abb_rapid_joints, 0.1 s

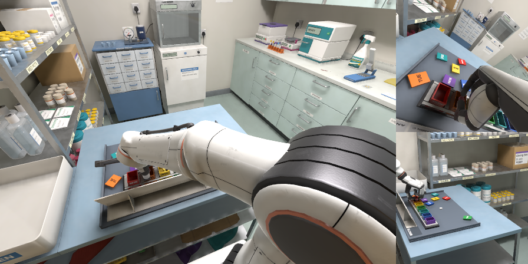R joints -27 -7 130 -52 39 58, 516 164 52, 0 0 -100, 99 -17 0, 3, tips 25 48 155, 25 83 157, 9 63 94, -14 59 84, -31 58 76. Torso joints 395. Base. Camera 21 127 632, 72 -27 -64, -34 -94 0
MoveAbsJ [-27.4,-7.4,129.9,-51.5,38.8,57.7], vmax, fine, tool0;
g_MoveTo 3.4;
Set_thumb [24.6,47.9,154.8];
Set_index [25.4,82.5,157.4];
Set_middle [8.9,62.7,94.0];
Set_ring [-14.5,59.3,84.0];
Set_little [-30.7,58.0,76.3];
Set_torso [394.6];
Set_base [0.0,0.0,0.0];

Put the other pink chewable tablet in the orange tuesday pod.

MoveAbsJ [-27.4,-7.2,130.1,-51.8,38.5,58.1], vmax, fine, tool0;
g_MoveTo 2.0;
Set_middle [8.9,62.2,94.8];
Set_ring [-14.8,59.7,83.6];
Set_little [-29.7,57.1,76.9];
Set_base [-0.1,0.0,0.0];
